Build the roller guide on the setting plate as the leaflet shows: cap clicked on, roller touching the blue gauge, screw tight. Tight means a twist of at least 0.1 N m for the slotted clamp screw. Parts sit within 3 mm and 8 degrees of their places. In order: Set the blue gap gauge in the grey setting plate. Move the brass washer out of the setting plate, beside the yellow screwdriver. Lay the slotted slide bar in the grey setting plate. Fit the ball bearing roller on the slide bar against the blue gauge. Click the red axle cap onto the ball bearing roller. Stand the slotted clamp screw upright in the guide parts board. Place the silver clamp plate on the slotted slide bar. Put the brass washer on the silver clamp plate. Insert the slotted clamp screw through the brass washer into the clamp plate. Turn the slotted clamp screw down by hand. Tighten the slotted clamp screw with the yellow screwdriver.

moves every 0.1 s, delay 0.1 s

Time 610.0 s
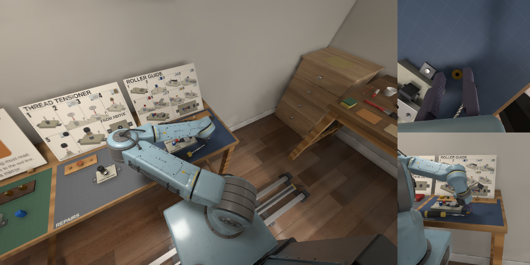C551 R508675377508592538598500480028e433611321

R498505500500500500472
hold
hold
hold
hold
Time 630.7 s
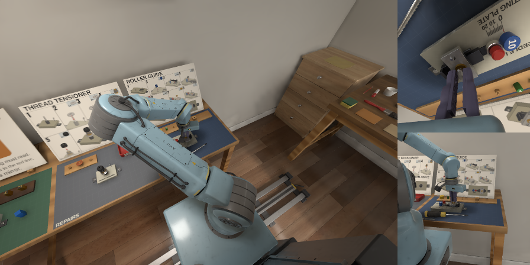C551 R478667375500600502400500490009e444570317

R502501499501523501500
R502501499500508501500
hold
hold
R501501497500479499510e497504497
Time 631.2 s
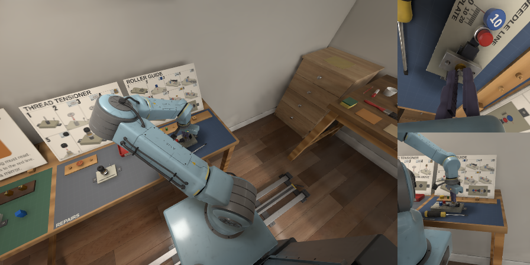C551 R478668375499600503405498530009e444571317

R500501496500458498508
R500501496500450498500
R501500497500450499500e497503498
R501501496500450499500
R502501497501452498500
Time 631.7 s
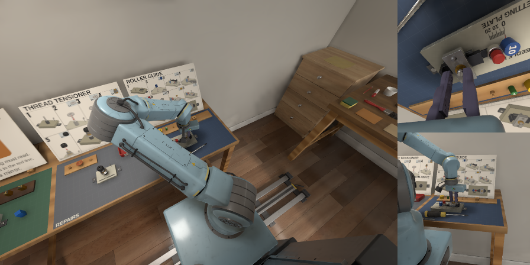C551 R478667374499600502407500463017e442571316

R502501497501453498500e497504497
R502499498501453499500
R502499499500453499500e494509498
R504500499500453499500e492513498
R503501500501452498500e494511499
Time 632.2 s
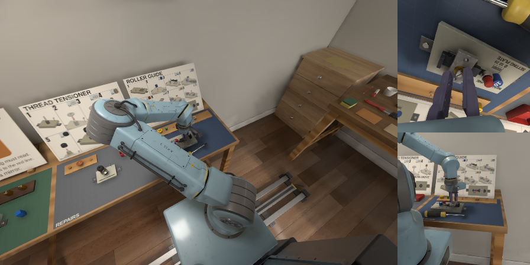C551 R479667373499600503471502404017e440574315

R504500500501451499500
R503500501500451499500e497507501
R503500502500451498500
R502500502500451498500e497508501
R503500502501451499500
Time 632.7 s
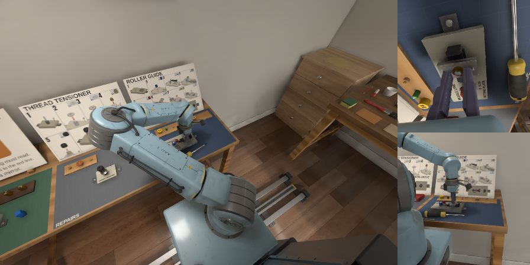C551 R481668373500600502558502419017e438578314

R502500503501451499500e498508502
R501500503500450499500
R500500503500449498500e496510500
R500500504500449498500e496512501
R499500504500448499500e496514502
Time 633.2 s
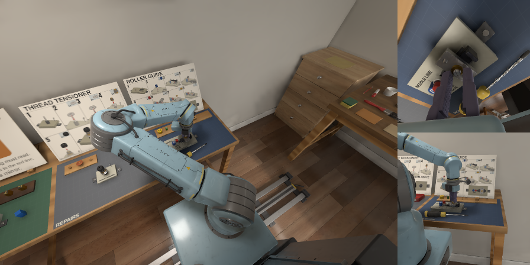C551 R482667374500600503600501498017e437583315

R499500504500449499500e496512501
R498500503501449499500e496511499
R497501502501449499500
R497500502500448498500
R497500501500449498500e495512497
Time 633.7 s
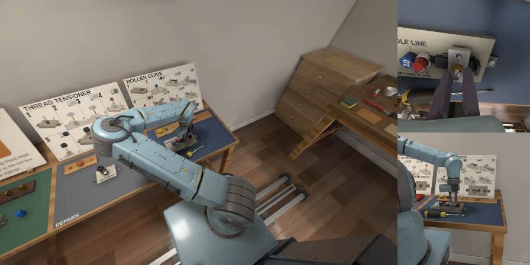C551 R481667376499600503558498582017e435589315

R497501499500449498500
R497501498501449499500e494515495
R498500498501461499483
R499500499500481499500
hold
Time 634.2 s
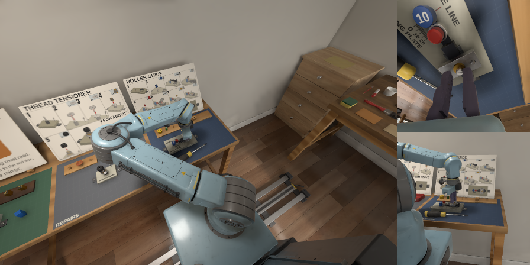C551 R480668376499600503472497596016e432595313

hold
R500500499500500500500
hold
R501501499499513501500e505484503
R502501499499536501500e516456508
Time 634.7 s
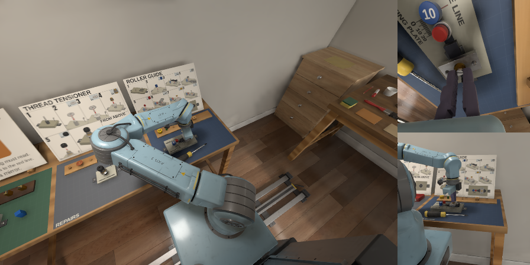C551 R480668376499600503468497595009e432596312

R503501499499550502500e527439513
R502501499499553502500e526450512
R502501499499552502500
R502501499500551502500
R502501499500552502500
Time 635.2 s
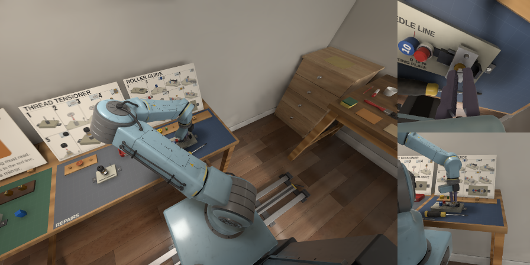C551 R480667376500600502548498587009e441574317

R502501499500551501500e502497501
R502501499500550501500
R502501499500550501500e501498501
R502501499500550502500
R502501499500550501500e501498500
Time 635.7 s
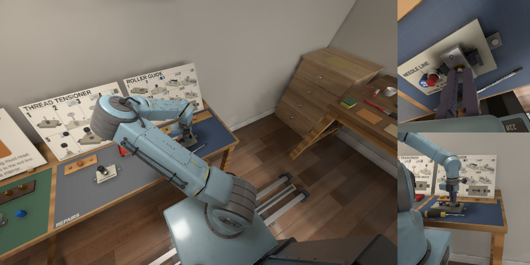C551 R481668375499600502599500512009e443571318

R502501499500549501500
R502501499500549501500e501500500
R502501499500550501500
R502501499500550500500
R503501499499550500500e500500500
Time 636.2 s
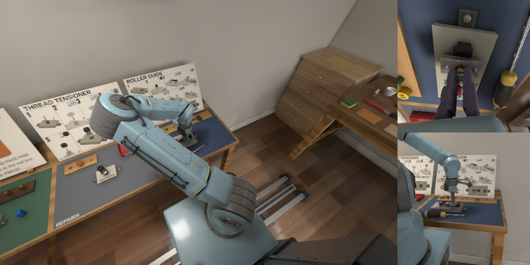C551 R480667374498600503570503428009e444569317

R503501499499550501500
R503501499499550500500e499501500
R503501499499550500500
R503501499499550500500
R503501499499550500500e499502500
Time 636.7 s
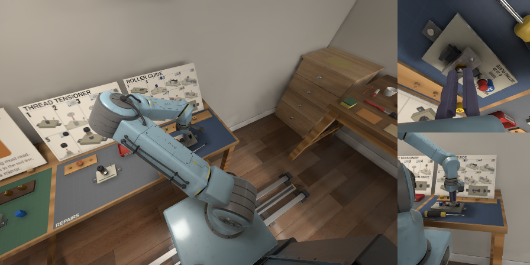C551 R479668374498600503484502401009e445568317

R503501499499550500500
R503501499499550500500
R503501499498550501500e499502502
R503501499498550501500
R503501500498550500500
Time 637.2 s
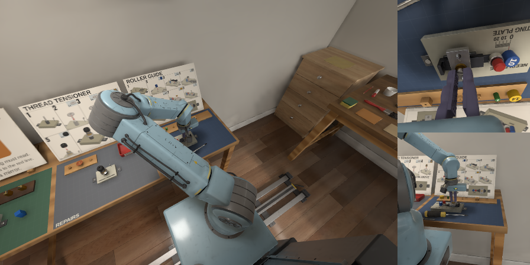C551 R478668374498600504412500453009e445568317

R503501500498549501500e501501502
R503501499499543501500
R502501499499525500500
R502501498499509500500
hold
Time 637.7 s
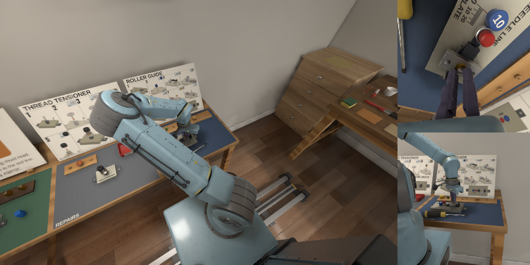C551 R478667375499600504404498527009e445568317

hold
R500501497499479499510
R499501495499459499508e498501498
R500501495500452499500e497502497
R501501496500451498500e498501498
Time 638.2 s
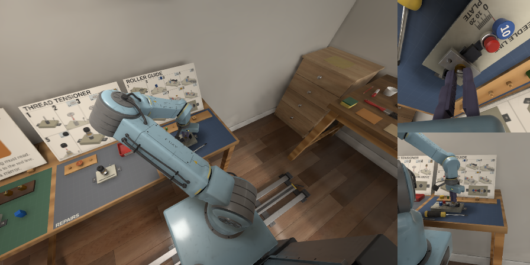C551 R478667375499600503400499500016e445568317

R501501496500451498500e499500498
R502501497500452499500e499501499
R502500498500453499500
R502500499501454499500
R503500499501453499500e498501499
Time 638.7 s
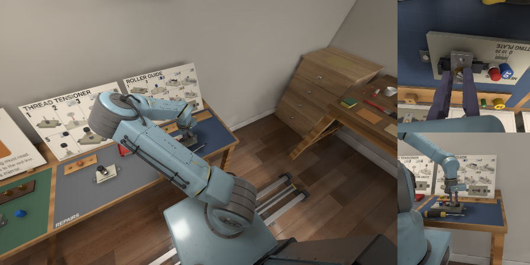C551 R479668373499600502439501421017e445568316

R503500499501453498500
R503500499500452498500
R504500500500452499500e500501502
R504500501500452499500e499503502
R503500501501451499500e499503501
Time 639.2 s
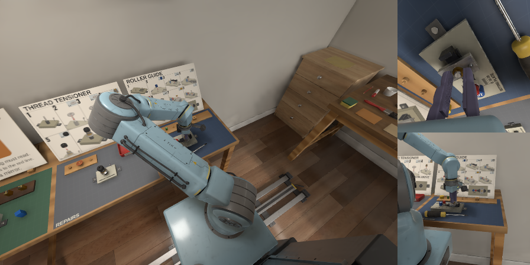C551 R480668373499600502524503403017e444569317

R502500502501451499500
R502500503500451499500
R502500503500451499500e499504503
R501500503500451499500
R499500503501450498500
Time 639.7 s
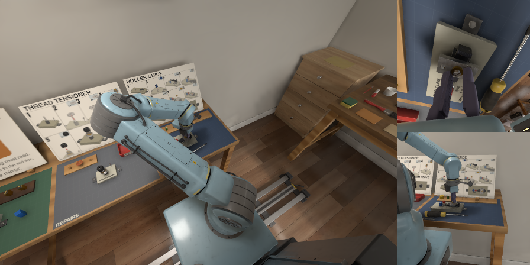C551 R482668374499600503592502461017e444570318

R498500503501454499483e497504499
R498500501500472499500
hold
hold
hold
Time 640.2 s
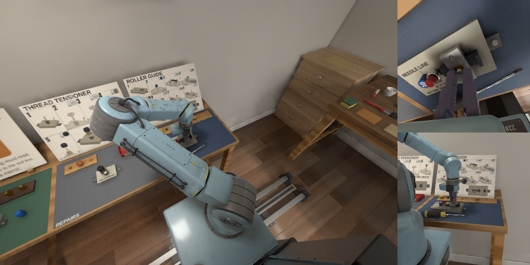C551 R481668375499600503598500522010e443572317

R502500501
R502500501500505500500
R502500500500523501500
R502500499500541501500
R502500499500549501500e501498500
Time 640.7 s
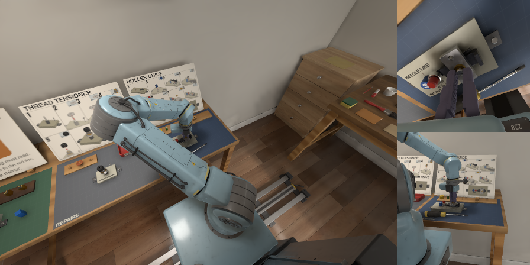C551 R481668375499600502600501508010e443571318

R502500499500550501500
R502500499500551501500
R502500499500551501500e501499499
R502500499499551501500
R502500499499550500500
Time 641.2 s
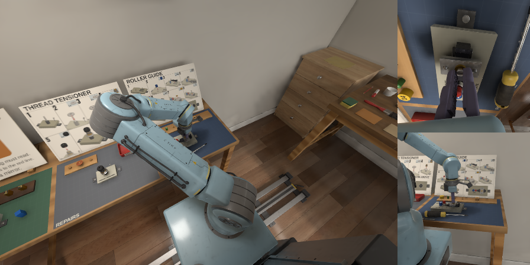C551 R480668374498600503568503427010e444569317

R502500499500551500500e499500499
R502500499500551500500
R502500499499551500500e500500500
R502500499499550501500
R502500499499550501500e500501500
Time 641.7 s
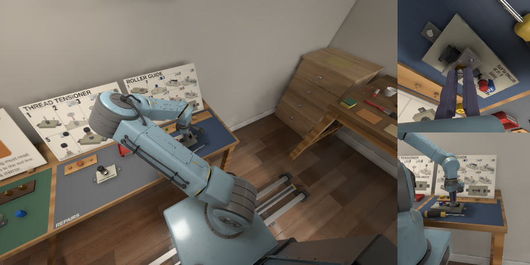C551 R479668374498600503482503402010e445568317

R503500499499551501500
R503500499498550500500
R503500499498550500500e500501502
R503500499498550501500
R503500499498550501500e500501502
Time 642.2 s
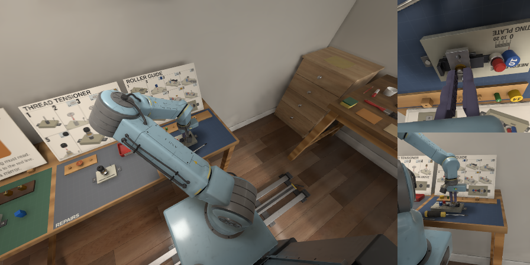C551 R478668374499600504411500455009e445568317

R503500499498551501500
R503500499499543501500
R503500498499524500500
R502500498
hold
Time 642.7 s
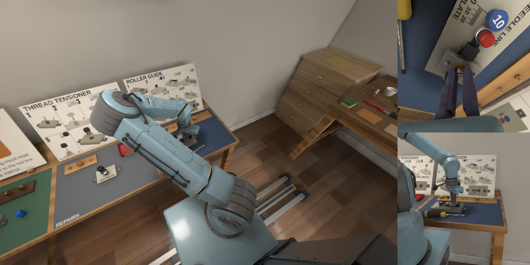C551 R478668375499600504404498527009e446568318

hold
R501500496499480499510e498502498
R499500496499459499507e497502497
R500500495499451498500e498501497
R501500496500451498500e499500497
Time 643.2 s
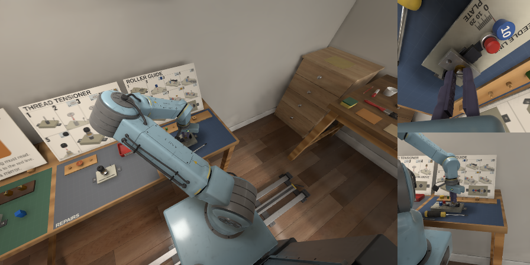C551 R478668375499600503400499499016e445568317

R501500497501451498500e499500498
R502500497501452499500
R502500498500452499500e499501499
R503500498500452498500
R503500498501452498500
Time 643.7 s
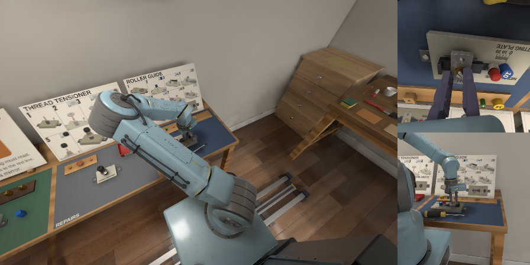C551 R479668373499600502440501420017e445568317

R503500499501452499500e499501501
R503500500500452499500
R503500500500452499500
R503500501500452499500e500503502
R503500502501452499500
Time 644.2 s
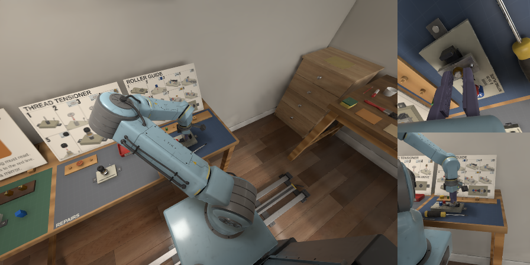C551 R481668373499600502527503404017e445569317

R502500502501452499500e498504501
R503499502500452499500
R502500503500451498500
R501501504501450498500e499505502
R500500503501450499500e498506501
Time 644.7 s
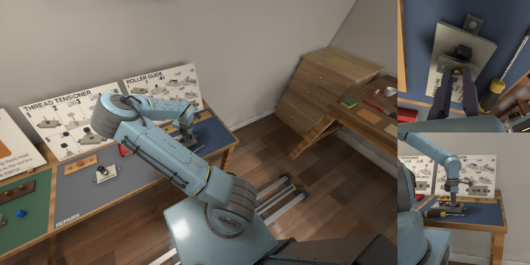C551 R482668374499600502593501462017e444570318

R499500502500450499500
R498500502500451499483
R498500502500465499500
R499500501500485499500e497504499
hold
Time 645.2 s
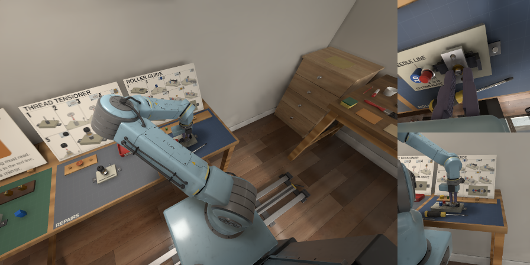C551 R481668375499600502589500545011e443572318

R501500501
R501500500500516500500
R502500500500536501500
R502500499500548501500e502497500
R502500499500552501500
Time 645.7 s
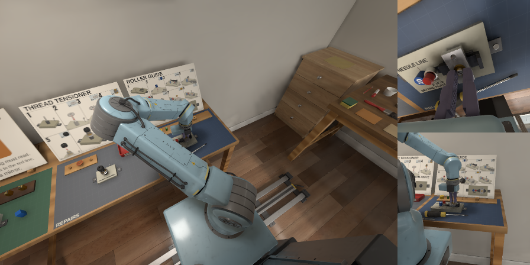C551 R481668375499600502597500525010e443572318

R502500499500552501500e501498500
R502500499500551501500
R502500499500550501500
R502500499500550501500e500499499
R502500499500551500500
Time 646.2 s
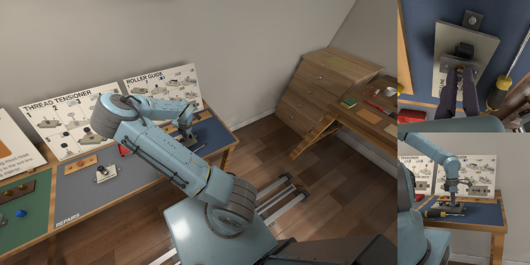C551 R480668374499600502578502438010e445570318

R502500499500550500500
R502500500500549500500e500499499
R502500499499549500500
R502500500499550500500e500501500
R502500500499551501500
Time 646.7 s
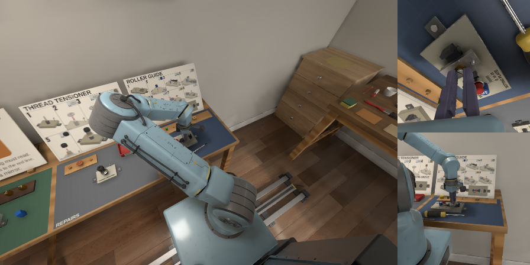C551 R479668374499600503499503400010e445569317

R502500500499550500500e500501500
R503500500499550500500
R503500500499550500500
R503500500499550501500e499501501
R503500500499550501500
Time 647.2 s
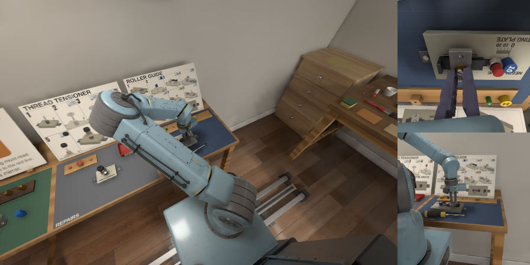C551 R478668374499600503420501440010e446568317

R503500500499550501500
R503500500498550501500e501501503
R503500499498542501500
R502500499499523500500
R502500498
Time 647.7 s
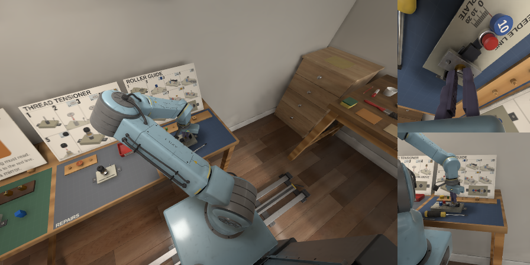C551 R478668375499600503402498522010e446568318

hold
hold
R501500497499480499510
R499500496500459499507e498501497
R500500495500452498500e497502496
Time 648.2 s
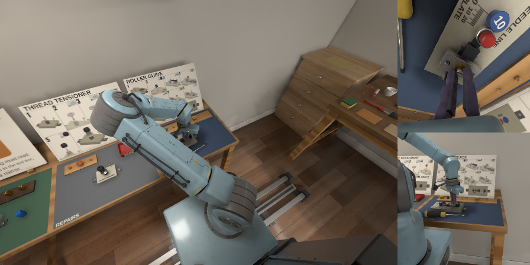C551 R478668375499600503401499516010e446568318

R501500495500452498500e498501497
R502500497500452498500e499500498
R502500497500452499500
R502500497501452499500e499500499
R503500498501452499500
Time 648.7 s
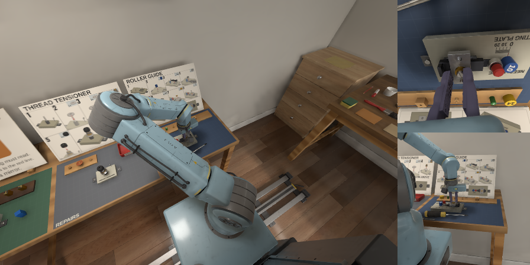C551 R479668373499600502427501432017e445568317

R502500499501452498500
R503500500500452498500e499503500
R503500499500452499500
R503501500500452499500e499503501
R504500501501452499500
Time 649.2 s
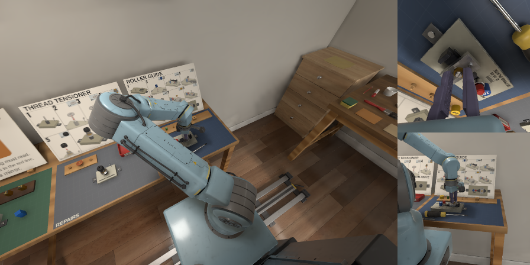C551 R480668373499600502508502400017e445569317

R503500502501451499500
R502499502500452499500e499503502
R502500502500452498500
R501500503501451498500e498505501
R502500504501450499500
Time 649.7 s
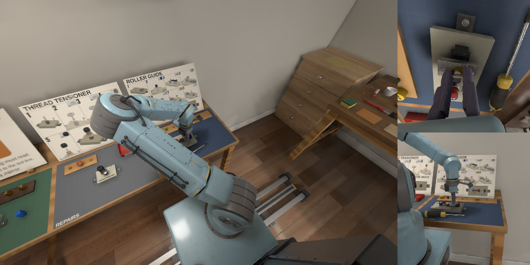C551 R482668373500600502584502446017e444570318

R501500503500450499500e499504503
R500500503500450499500
R498500503500450499500
R497500502500450498500e497505499
R497500501500460499483
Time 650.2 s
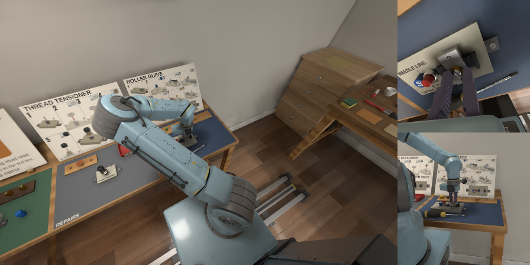C551 R482668375499600503593500537017e444572319

R498501500500479499500
hold
R501500500500500500500
hold
hold
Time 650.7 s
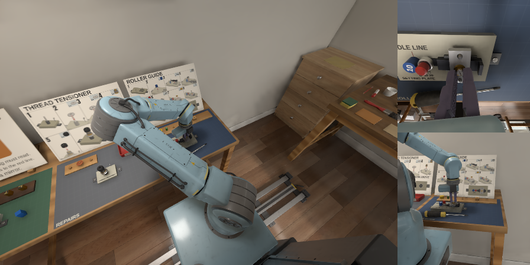C551 R481668375499600502573499568010e443573318

R502501500500510500500
R502501500500530500500e500501500
R502501499500545501500
R502501499500551501500e501498500
R502501499500551501500
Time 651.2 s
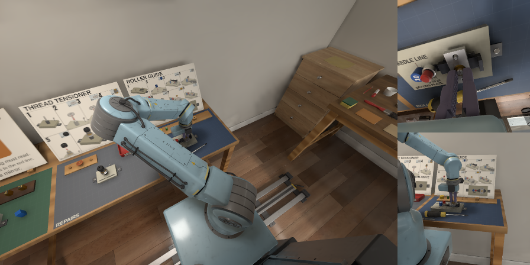C551 R481668375499600502593500536009e443572318

R502501499500552501500e501498500
R502501499500552501500
R502501499500552501500e501499500
R502501499500550501500
R502501499500550500500e500499499
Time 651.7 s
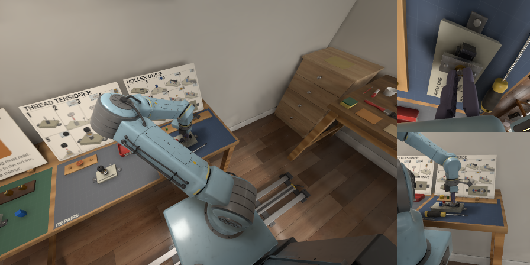C551 R480668374499600502584502446009e444570318

R502501499500550500500
R502501499500549501500e500500499
R502501499499549501500
R502501499499550500500
R502501499499550500500e499501500
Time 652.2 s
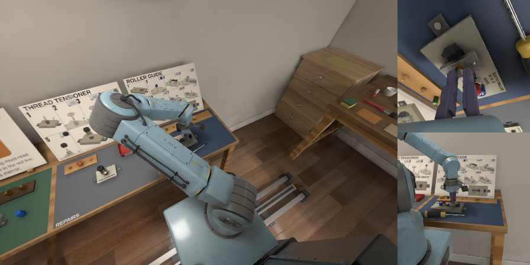C551 R479668374498600503509503400009e445568317

R502501500499550500500
R502501500499550500500e499501500
R502501500499550501500
R502501500499550501500e500501501
R502501500498549501500
